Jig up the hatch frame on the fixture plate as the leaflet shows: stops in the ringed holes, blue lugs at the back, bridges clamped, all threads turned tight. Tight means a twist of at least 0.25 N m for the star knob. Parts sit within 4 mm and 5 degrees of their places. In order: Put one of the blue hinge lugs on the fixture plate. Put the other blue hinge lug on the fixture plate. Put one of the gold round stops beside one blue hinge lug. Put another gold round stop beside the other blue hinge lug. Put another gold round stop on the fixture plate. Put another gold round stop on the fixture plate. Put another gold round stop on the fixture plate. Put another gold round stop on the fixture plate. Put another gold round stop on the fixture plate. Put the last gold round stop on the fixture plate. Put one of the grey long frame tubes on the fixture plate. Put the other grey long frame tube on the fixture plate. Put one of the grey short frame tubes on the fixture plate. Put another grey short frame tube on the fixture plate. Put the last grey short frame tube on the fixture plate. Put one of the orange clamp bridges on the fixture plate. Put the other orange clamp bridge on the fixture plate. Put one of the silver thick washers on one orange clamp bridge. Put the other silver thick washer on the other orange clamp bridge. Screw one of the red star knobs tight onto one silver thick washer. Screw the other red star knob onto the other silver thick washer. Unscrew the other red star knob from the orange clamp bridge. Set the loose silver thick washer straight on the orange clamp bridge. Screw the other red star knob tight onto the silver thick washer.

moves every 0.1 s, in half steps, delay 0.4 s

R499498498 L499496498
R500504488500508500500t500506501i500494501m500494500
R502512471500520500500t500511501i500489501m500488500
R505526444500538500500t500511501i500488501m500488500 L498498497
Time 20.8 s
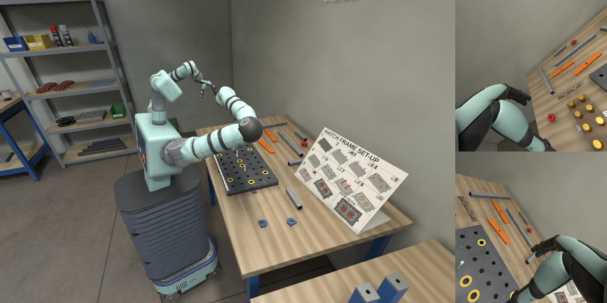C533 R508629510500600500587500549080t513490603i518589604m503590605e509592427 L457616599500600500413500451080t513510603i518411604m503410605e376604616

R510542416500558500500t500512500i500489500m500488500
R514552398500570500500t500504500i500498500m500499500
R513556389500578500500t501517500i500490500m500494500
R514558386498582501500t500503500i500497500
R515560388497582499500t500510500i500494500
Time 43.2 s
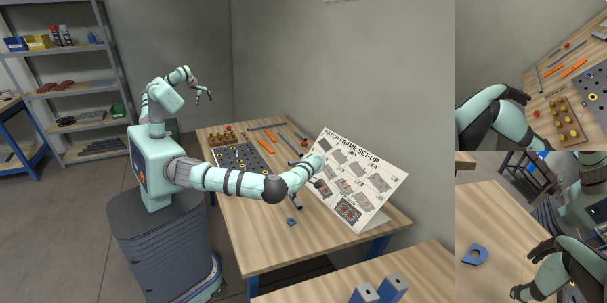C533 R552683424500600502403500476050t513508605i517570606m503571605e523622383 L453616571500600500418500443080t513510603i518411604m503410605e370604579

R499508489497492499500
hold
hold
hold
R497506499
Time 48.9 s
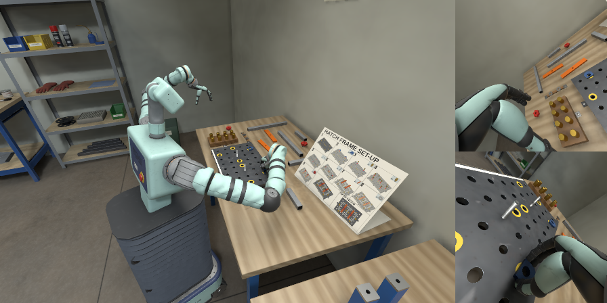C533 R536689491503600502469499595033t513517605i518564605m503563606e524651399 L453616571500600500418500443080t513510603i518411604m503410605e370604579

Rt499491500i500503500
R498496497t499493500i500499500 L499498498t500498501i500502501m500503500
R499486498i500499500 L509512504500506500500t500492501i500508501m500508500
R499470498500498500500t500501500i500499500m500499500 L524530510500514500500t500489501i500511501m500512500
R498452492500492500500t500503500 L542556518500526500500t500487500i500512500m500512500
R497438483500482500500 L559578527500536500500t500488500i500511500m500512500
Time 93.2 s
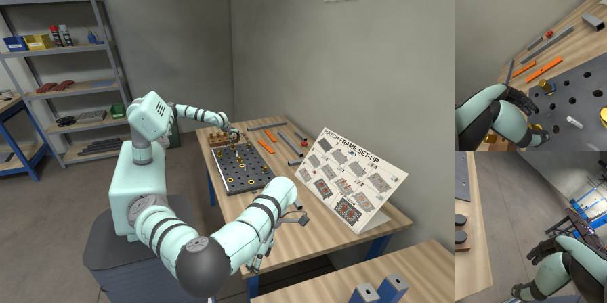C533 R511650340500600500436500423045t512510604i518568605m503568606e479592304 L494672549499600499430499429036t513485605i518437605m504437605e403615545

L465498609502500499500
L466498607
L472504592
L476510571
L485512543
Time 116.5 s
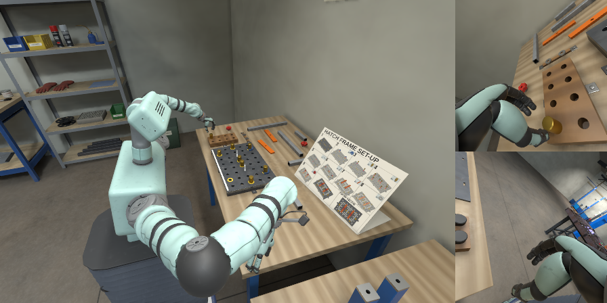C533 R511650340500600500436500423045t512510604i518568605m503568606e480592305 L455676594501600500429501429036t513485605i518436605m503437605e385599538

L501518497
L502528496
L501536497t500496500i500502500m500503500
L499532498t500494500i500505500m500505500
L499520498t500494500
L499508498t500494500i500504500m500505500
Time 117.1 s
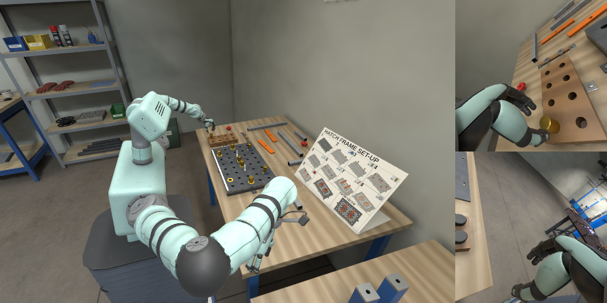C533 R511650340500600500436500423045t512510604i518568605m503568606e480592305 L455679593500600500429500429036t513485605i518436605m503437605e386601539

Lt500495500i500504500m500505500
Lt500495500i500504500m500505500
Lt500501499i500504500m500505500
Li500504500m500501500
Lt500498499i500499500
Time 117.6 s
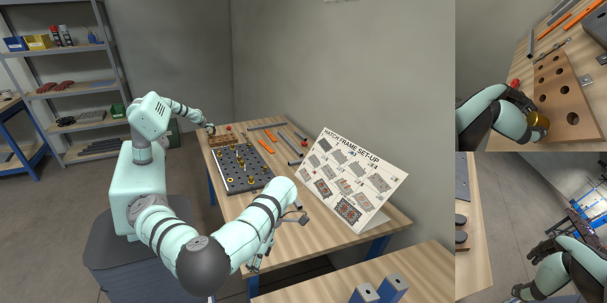C533 R511650340500600500436500423045t512510604i518568605m503568606e479592305 L456686593500600500429500429024t513479605i518441605m503443605e388603540

Lt500491498i500502499m500501499
Lt501487498i500504499m501503499
Lt500491499i500504499
Li500505499m500504499
L499494498t500492498
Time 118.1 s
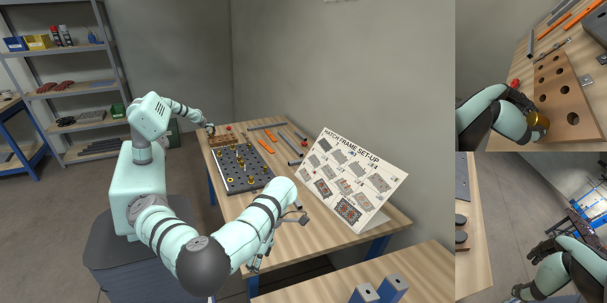C533 R511650340500600500436500423045t512510604i518568605m503568606e480592305 L456686593500600500429500429020t513478604i518445605m503446605e388603540

L499484498
L499468498
L498444497500500500500m501504498
L497424495
L502424483500506500500t500490497i499506498m501505498
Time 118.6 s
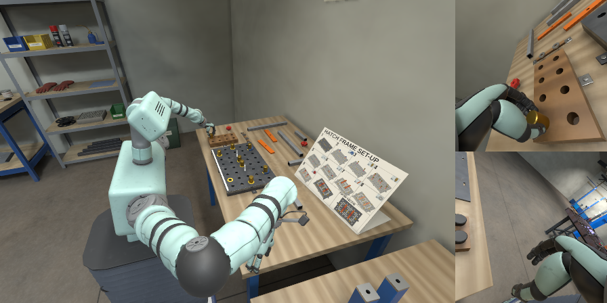C533 R511650340500600500436500423045t512510604i518568605m503568606e480592305 L456685593500600500429500429018t513476605i518445605m503446606e388602540

L509434467500512500500t500489497m500505498
L515460441500522500500t501488496i499507498
L522482416500532500500
L526492400500538500500
L529496392498540501500
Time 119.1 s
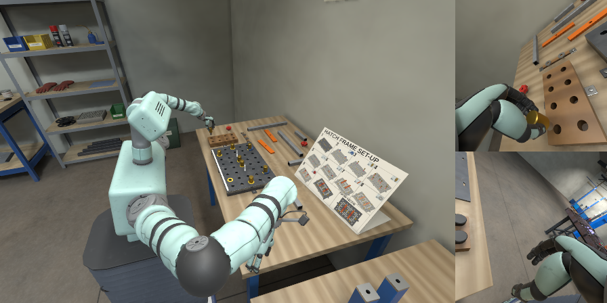C533 R511650340500600500436500423045t512510604i518568605m503568606e480592305 L456670591500600500427500431017t513476605i518445605m504446605e383596536

L528498390498542501500
L528500390497542499500e495508503
L529500389497542499500
L529500389497542499500
L529500389497542499500
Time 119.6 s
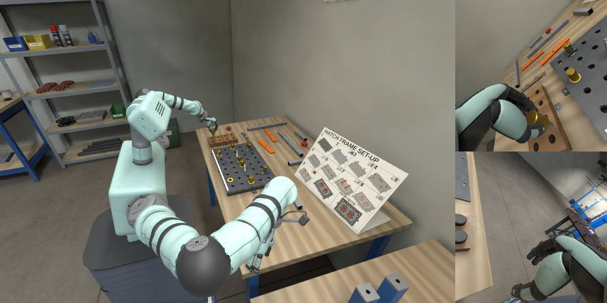C533 R511650340500600500436500423045t512510604i518568605m503568606e480592305 L463666567499600501409500458017t513475604i517445605m503446605e379592533

L529498389500542500500
L528498390500542500500
L528498390497542499500
L529498389497542499500
L529496389497540499500
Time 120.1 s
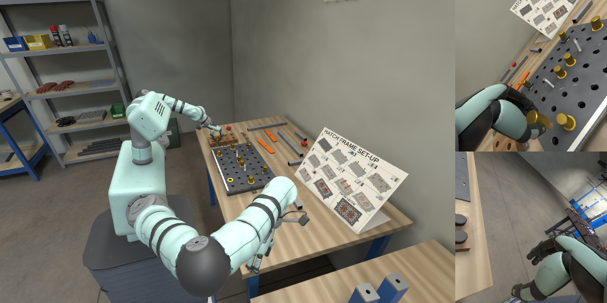C533 R511650340500600500436500423045t512510604i518568605m503568606e480592305 L471667537500600501400500496017t513475604i517445605m503446605e381595535

L528496390497540499500
L529500392500542500500
L528508395500542500500
L525518401497540499500e593552510
L519532416497534499500e587550504
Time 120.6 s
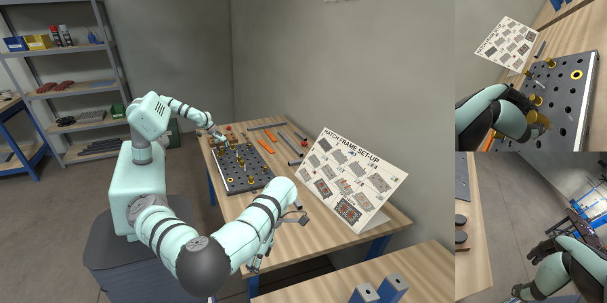C533 R511650340500600500436500423045t512510604i518568605m503568606e480592305 L479667507500600501406499534017t513475604i517445605m503446605e394604542

L515540434499528498500
L509532458499518498500
L501522481499508498500
L497508495
L497500499500500500500t499488497i500507498
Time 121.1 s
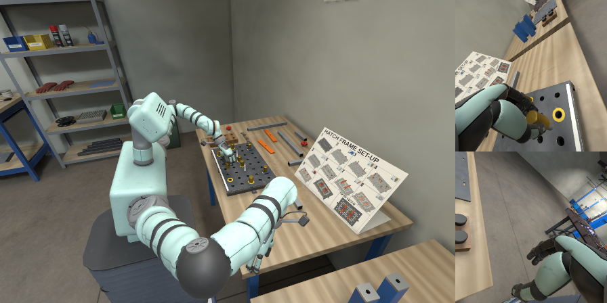C533 R511650340500600500436500423045t512510604i518568605m503568606e479593304 L487675480500600501426499567017t513475604i517445605m503446605e417618545

hold
hold
hold
hold
hold
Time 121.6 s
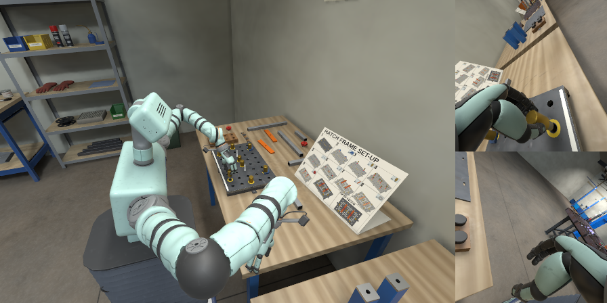C533 R511650340500600500436500423045t512510604i518568605m503568606e479593304 L488678477500600500429500570017t513475604i518445605m503446605e420621544

L497496502
hold
hold
hold
L497504499t502488496
L496510498
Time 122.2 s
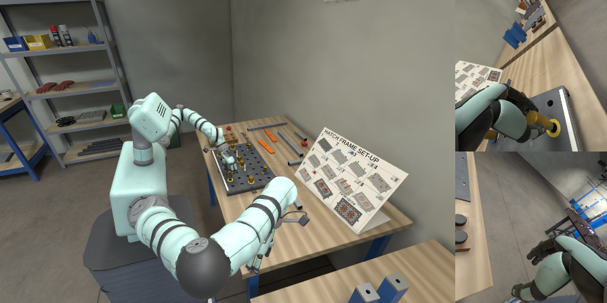C533 R511650340500600500436500423045t512510604i518568605m503568606e479593304 L488678478500600500429500570017t512475604i518445605m503446605e420621544

L498508497
L499506498
L498512501
L497520499
L497520499
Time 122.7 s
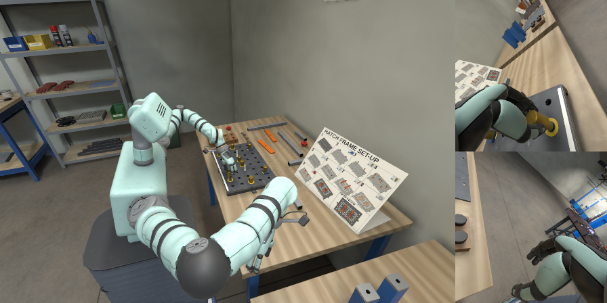C533 R511650340500600500436500423045t512510604i518568605m503568606e479593304 L487680477500600500429500570017t513475604i518445605m503446605e420622544

L497516499
L497508499
L497500499
hold
hold
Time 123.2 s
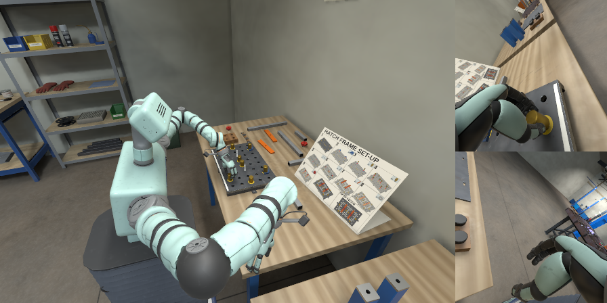C533 R511650340500600500436500423045t512510604i518568605m503568606e479593304 L487685478500600500429500570017t513475604i518445605m503446605e421625544

L499500498t500494498i500503499m500503499
Lt501500500i500500501m500501500
L497498499t500501500i500499500m500499500
L497496499t500501500i500498500m500498500
L497486499t500502500i500497500m500497500
L497472499t500499500i500500499m501500500
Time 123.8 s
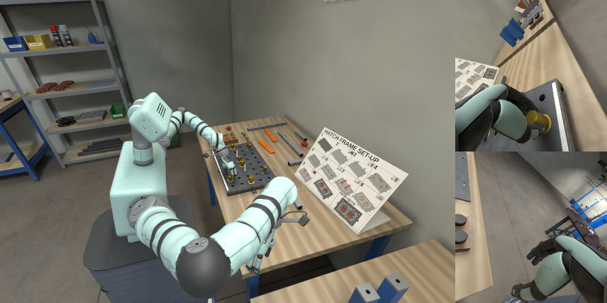C533 R511650340500600500436500423045t512510604i518568605m503568606e479593304 L488686478500600500429500570018t513476604i518445605m503446605e421626544

L499450503500498500500t500504500i500495500m500494500
L499434510500490500500t500509500i500492500m500491500
L500434532498472501500
L503442558498452501500
L505460582500430500500
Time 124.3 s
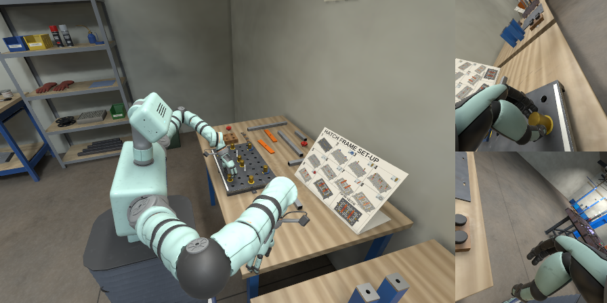C533 R511650340500600500436500423045t512510604i518568605m503568606e479593304 L487680478500600501428500570022t513478604i518443605m503443605e420622545

L507480602500416500500
L508492612500410500500
L509496614503408501500
L509496614503408501500
L509496614502410499500
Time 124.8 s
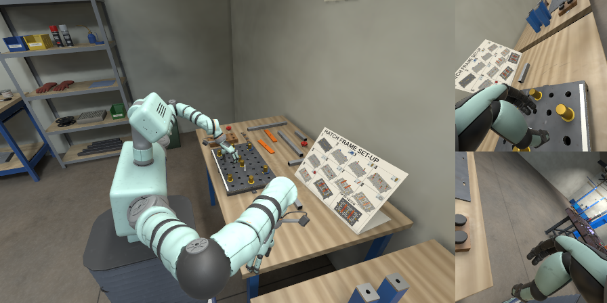C533 R511650340500600500436500423045t512510604i518568605m503568606e479593304 L489668493499600500405500532039t513487604i518435605m503435605e407611544

L509496614502410499500
L509496614503408501500
L509496610503412501500e540512502
L506494600503420501500
L503494574503438501500
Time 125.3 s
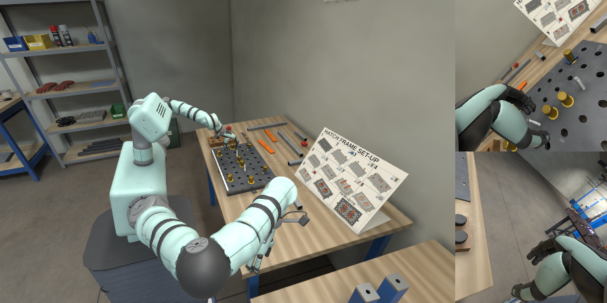C533 R511650340500600500436500423045t512510604i518568605m503568606e479593304 L491667524500600498414499449039t513487604i518435605m503435605e404610544

L503496546503460501500
L501496522503480501500
L498498505
L497498499503500501500
hold
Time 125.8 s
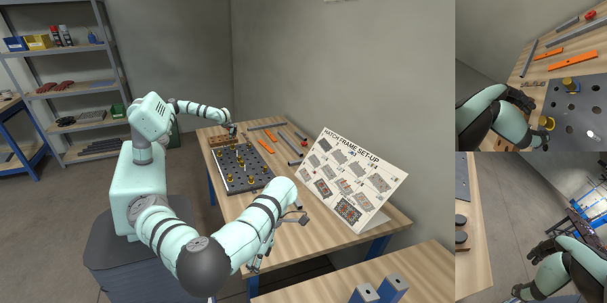C533 R511650340500600500436500423045t512510604i518568605m503568606e479592304 L494666550501600498468498405039t513487604i518435605m503435605e413613544

hold
B501505497
B503513493
B505522489
B507531485
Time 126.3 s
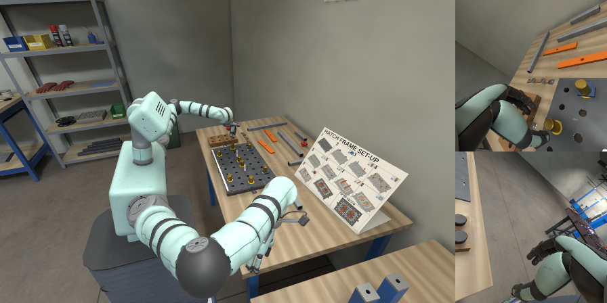C533 R511650340500600500436500423045t512510604i518568605m503568606e479592304 L494666552500600500473500404039t513487604i518435605m503435605e414613544

B509540480
B511547476
B512553474
B513558472
B515562469
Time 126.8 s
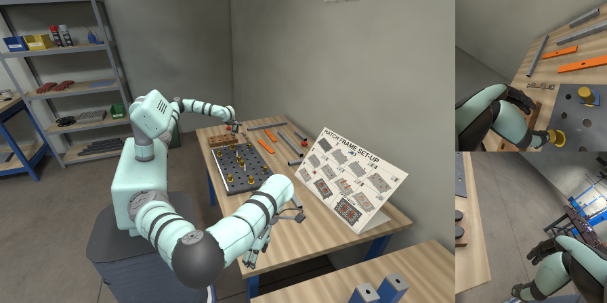C533 R508650346500600500433500426045t512510604i518568605m503568606e474592315 L499666559500600500469500405039t513487604i518435605m503435605e420613558

B516565467
B516566467
B516565468
B515564468
B514561469
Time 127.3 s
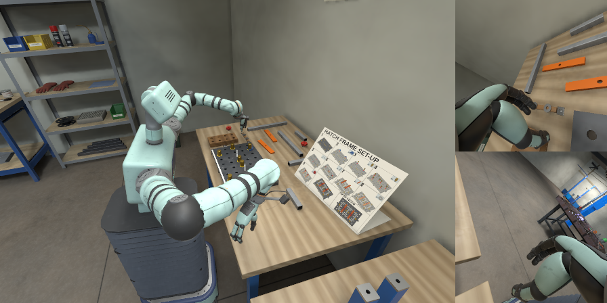C533 R500650367500600500425500434045t512510604i518568605m503568606e463592341 L515666579500600500459500409039t513487604i518435605m503435605e437613588

B513557472
B512551475
B511544478
B509537481
B506529485
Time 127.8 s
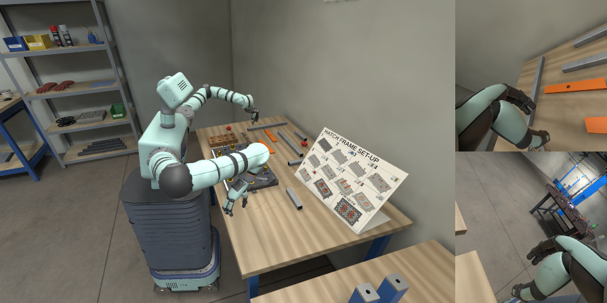C533 R495649392500600500418500443045t512510604i518568605m503568606e454592369 L535666601500600500448500415039t513487604i518435605m503435605e458613617

B504520490
B502510495
hold
hold
hold
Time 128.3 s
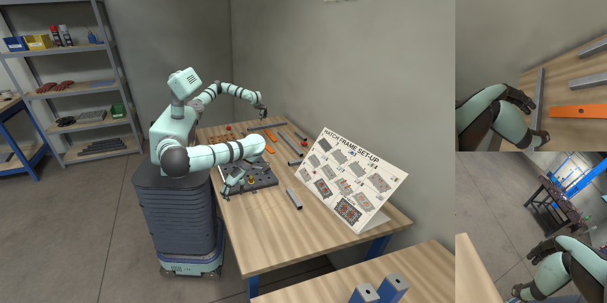C533 R493650407499600500414499450045t512510604i518568605m503568606e451592384 L549667612500600499442499419039t513487604i518435605m503435605e472613632

hold
hold
hold
hold
hold
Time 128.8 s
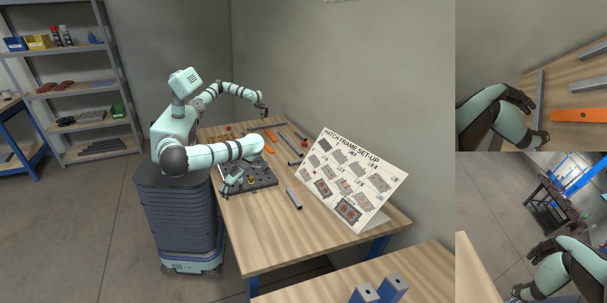C533 R493650407500600500413500450045t512510604i518568605m503568606e451592385 L550666612500600500441500419039t513487604i518435605m503435605e472613633

R497500499 L497498499
R500510500e507512501 L500512500e507522501
R500526500e511528499 L500528500e508546502
R500536500501500502500e510540497 L500538500501500502500e509556504
R500532500e507542496 L500532500e506552503
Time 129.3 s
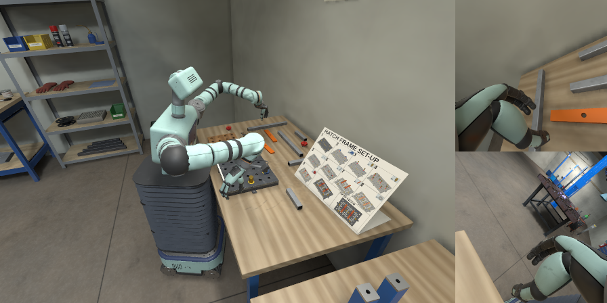C533 R493650407500600500413500450045t512510604i518568605m503568606e451592385 L550666612500600500441500419039t513487604i518435605m503435605e472613633

R497518499e502532496 L497516499499500498500e502538503
R493500499499500498500 L494496501e499518503
hold
hold
hold
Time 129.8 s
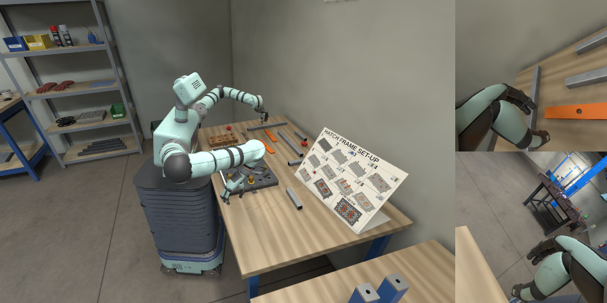C533 R493658407499600500413499450045t512510604i518568605m503568606e452602384 L550675612499600500441499419039t513487604i518435605m503435605e473625634

hold
L506502510500488500500
L511506528500474500500
L521512553500454500500
L530520573502436499500
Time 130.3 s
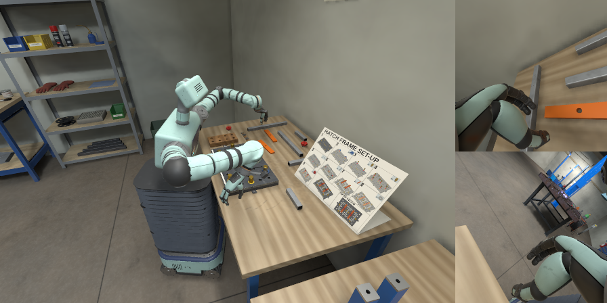C533 R492658407500600500413500450045t512510604i518568605m503568606e452602383 L550674612500600500441500419039t513487604i518435605m503435605e472625634

L535526582502426499500
L537526585503424501500
L532526574503434501500
L523526556502448499500
L512520533503468498500
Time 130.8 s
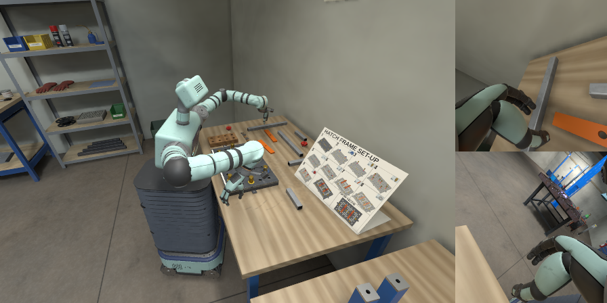C533 R493658407500600500413500450045t512510604i518568605m503568606e452602383 L556678625500600499478499402039t513487604i518435605m503435605e482631630

L503512514503488498500
L498504505
L497500499
hold
hold
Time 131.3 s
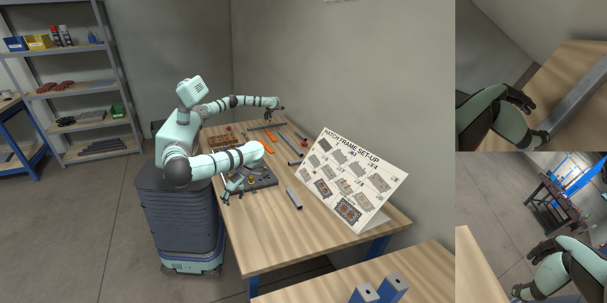C533 R493658407499600500413499450045t512510604i518568605m503568606e452602383 L563686641499600500526500404039t513487604i518435605m503435605e494637621

L496506498500498500500
L495516496
L494528494
L494536494t500497500i500503500m500503500
L496530498t500495500i500505500m500505500
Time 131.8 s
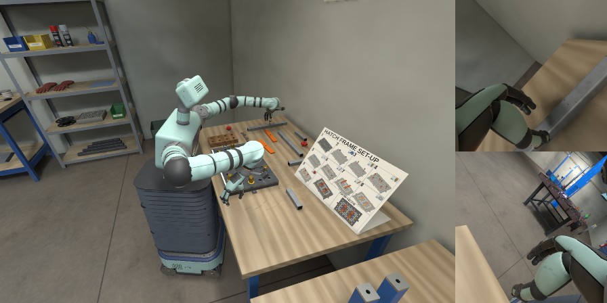C533 R493658407499600500413499450045t512510604i518568605m503568606e452602383 L562687641500600500527500404039t513487604i518435605m503435605e494638621

L496520500m500505500
L497508499t500496500i500504500m500505500
Lt500496500i500504500m500505500
Li500504500m500505500
Lt499496500i500504500m500505500
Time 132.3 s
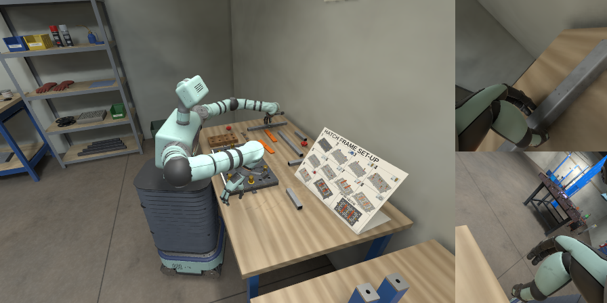C533 R493658407499600500413499450045t512510604i518568605m503568606e452602383 L562695640499600500527500404032t513483604i518439605m503439605e494641621

Lt499496500i500504500m500501500
Lt500496500i500501500
Lt500496499i500503499m500503499
Lt501486496i499509497m501507497
L496496498t502477492i499516495m501511496
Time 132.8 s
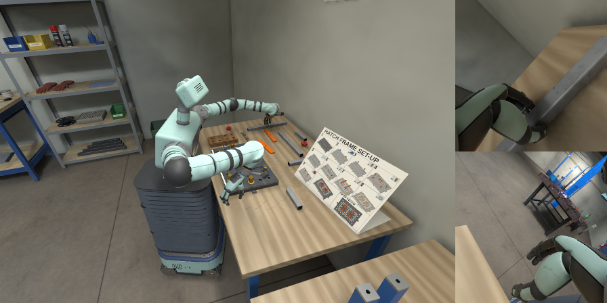C533 R493658407499600500413499450045t512510604i518568605m503568606e452602383 L562696640499600500527500404023t513479605i518444605m503443606e494642621

L496484498t503475491i499517494
L496468498m500511496
L494444494501506497500t503475490m500511496
L489428488501514497500i500516494
L481428474500528500500
L475440459500542500500
L471452452500552500500
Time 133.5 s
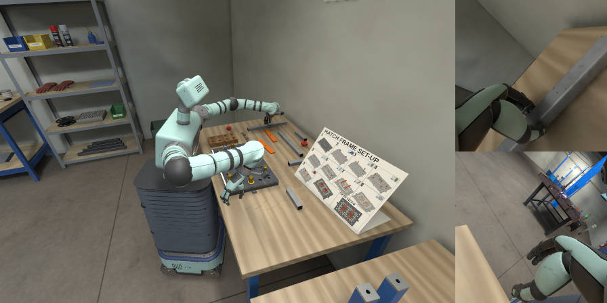C533 R493658408499600500413499450045t512510604i518568605m503568606e452602383 L562692640500600500526500403019t513477604i517445605m504445605e492639622

L467458450501556502500
L466460448499558503500
L467460445498560501500
L467460445498560501500
L467460445498558501500
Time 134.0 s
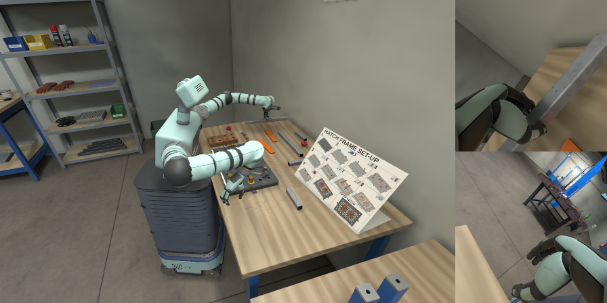C533 R493658407499600500413499450045t512510604i518568605m503568606e452602383 L557678631501600501490501400019t514477604i518445605m503445606e480630631

L468460447498558501500t500475490
L468460447500560500500
L468458447499560498500
L466460448498560501500
L465464446498560501500
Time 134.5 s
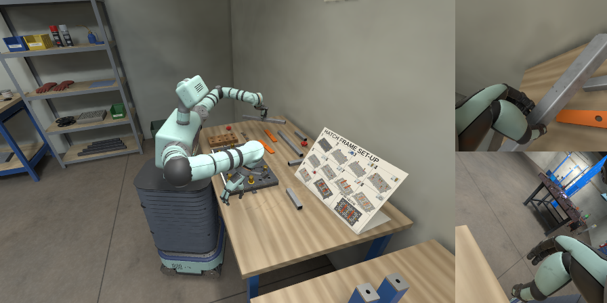C533 R493658407499600500413499450045t512510604i518568605m503568606e452602383 L548669616500600500439500421019t514477604i519445605m504445606e467620636

L466470444497560499500
L465480442498560501500
L465486442500558500500
L465490442499558498500
L464492440497560499500
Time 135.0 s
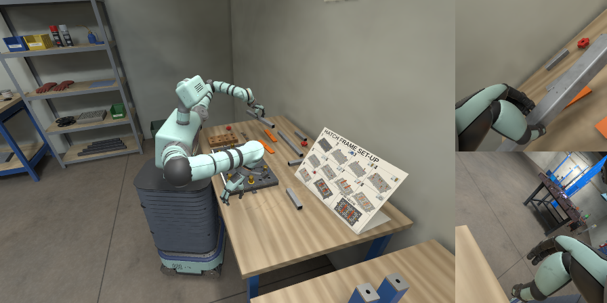C533 R493658407499600500413499450045t512510604i518568605m503568606e452602383 L539661601500600500406500466019t513477604i519445605m504445606e454610636

L464492440498560501500
L464492440498560501500
L464492440498560501500
L464492440497560499500
L466492439497560499500
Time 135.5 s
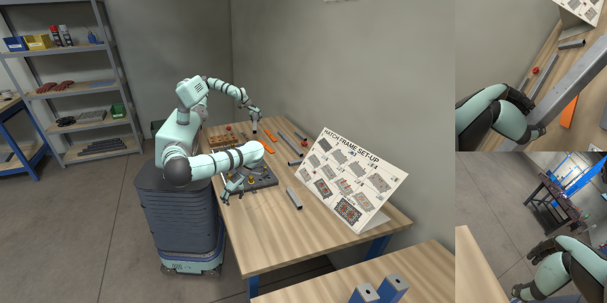C533 R493658407499600500413499450045t512510604i518568605m503568606e452602383 L530660585500600500402500522019t513477604i519445605m504445606e448605635

R497496499 L464494440500560500500
L464494440500560500500t503475490
L466492439498560501500
L466492439498560501500
L464494440498560501500e567536492
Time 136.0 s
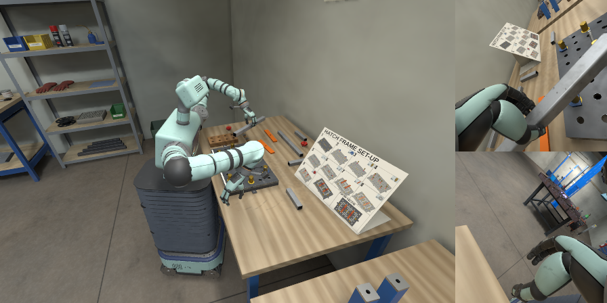C533 R493658407499600500413499450045t512510604i518568605m503568606e452602384 L520660569500600500429500571019t513477604i519445605m504445606e452608636

L464496440498558501500
L466498439498560501500
L466504439498560501500
L464510440499558498500
L463512443499558498500
